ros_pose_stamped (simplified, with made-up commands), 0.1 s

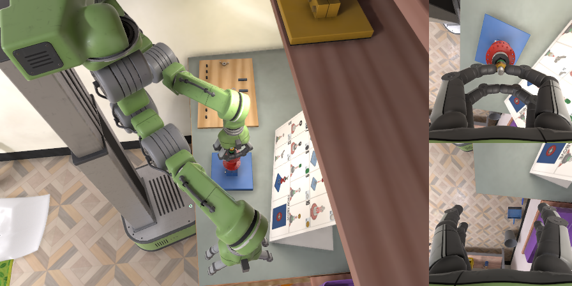R 192 -622 262, 0 0 -100, 98 -18 0, 126, tips 18 -74 147, 18 74 147, -18 74 147, -18 -74 147. L 323 -298 170, 1 0 -100, 100 -7 1, 11, tips 19 13 130, 18 -14 131, -18 -7 128, -18 6 128. Base. Camera 110 -768 1062, 16 51 -85, 92 -38 -5
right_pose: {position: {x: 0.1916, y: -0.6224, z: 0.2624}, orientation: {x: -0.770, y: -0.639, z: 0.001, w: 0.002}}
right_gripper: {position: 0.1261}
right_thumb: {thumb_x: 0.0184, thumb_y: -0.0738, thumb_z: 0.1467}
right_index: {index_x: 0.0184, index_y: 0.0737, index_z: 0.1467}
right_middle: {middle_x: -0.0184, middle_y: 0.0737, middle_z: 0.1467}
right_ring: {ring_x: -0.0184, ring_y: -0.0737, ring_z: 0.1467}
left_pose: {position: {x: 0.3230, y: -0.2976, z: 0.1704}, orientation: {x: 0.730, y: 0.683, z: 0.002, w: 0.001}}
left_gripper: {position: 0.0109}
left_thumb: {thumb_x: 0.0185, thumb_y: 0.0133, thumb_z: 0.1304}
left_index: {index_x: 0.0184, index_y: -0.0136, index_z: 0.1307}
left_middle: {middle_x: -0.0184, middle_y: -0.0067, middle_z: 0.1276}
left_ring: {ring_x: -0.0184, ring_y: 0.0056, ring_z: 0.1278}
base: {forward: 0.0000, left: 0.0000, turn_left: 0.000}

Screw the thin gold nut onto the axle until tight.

right_pose: {position: {x: 0.1916, y: -0.6225, z: 0.2624}, orientation: {x: -0.770, y: -0.639, z: 0.000, w: 0.002}}
left_pose: {position: {x: 0.3148, y: -0.2945, z: 0.1687}, orientation: {x: 0.880, y: 0.476, z: 0.001, w: 0.001}}
left_gripper: {position: 0.0000}
left_thumb: {thumb_x: 0.0185, thumb_y: 0.0038, thumb_z: 0.1250}
left_index: {index_x: 0.0184, index_y: 0.0022, index_z: 0.1219}
left_middle: {middle_x: -0.0184, middle_y: 0.0012, middle_z: 0.1231}
left_ring: {ring_x: -0.0184, ring_y: -0.0019, ring_z: 0.1225}
base: {forward: 0.0001, left: 0.0000, turn_left: 0.000}
